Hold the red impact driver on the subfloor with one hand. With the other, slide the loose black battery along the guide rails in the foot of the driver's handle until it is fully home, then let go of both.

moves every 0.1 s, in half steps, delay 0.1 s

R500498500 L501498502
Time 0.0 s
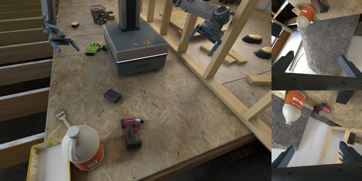C547 R404609433569530434555538574110e369520524 L578579399442541430581537454110e578556522

R509502497503504497500 L499494498496504493500
R523508492510512492500 L499486492489508485500
R539518485518522485500 L499476485479516469500
R554526478525532481500 L499466479471524457500
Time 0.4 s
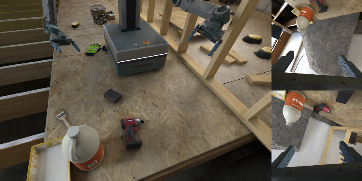C547 R407610432566531432560533573110e370522525 L578578398442542430581529450110e578555520

R566532469531540475500 L497458473462532445500
R572536463538546470500 L497452467457538436500
R573536460542550467500 L496450463453540429500
R571536459543552464500 L496450463452542428500
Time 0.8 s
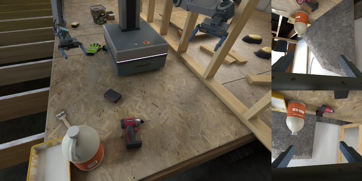C547 R417616426555535424579510561110e379529528 L577571393443546431574491433110e577554515

R568534458543554464500 L499450465452544426500
R564534459541556465500 L500450464453546425500
R561532460541556465500 L500452464453546425500
R557532462540556463500 L500454464455548424500
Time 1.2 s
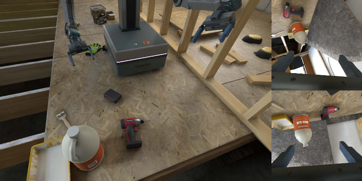C547 R428622420539544419592482534110e390538530 L577564387446550432543448427110e576552508

R553530463540556463500 L501454466457548424500
R552530466540556463500 L502456468457550424500
R549530469538556464500 L502458468460550425500
R547530471539558466500 L504458469462552424500
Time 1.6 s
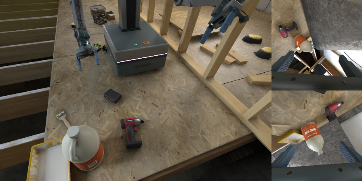C547 R436627414524555420591459499110e401545529 L577557382451556434497423436110e575549500

R546530474537558466500 L505460471464552426500
R545530476538560468500 L505462471464554426500
R544528479538560468500 L506464473466556425500
R544528481538560468500 L506464473466558425500
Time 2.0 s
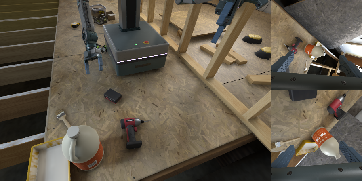C547 R443632410511568427576448462110e413551525 L578552377456563436450423460110e574545493

R543526483538562470500 L506466475471558426500
R544524487537562473500 L507466477471560426500
R545522489538564476500 L507468478473560427500
R545518491539564478500 L508470480475562426500
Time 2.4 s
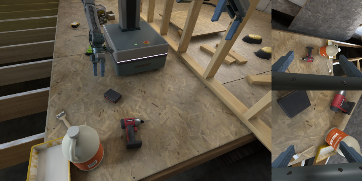C547 R450637407500581441550449430110e424556518 L579547373462569438415447492110e572541487

R544516493538564481500 L508472480479564427500
R546512497538566483500 L509472482481564426500
R544508500538566487500 L509472484482566428500
R547500501539566489500 L509474489484568429500
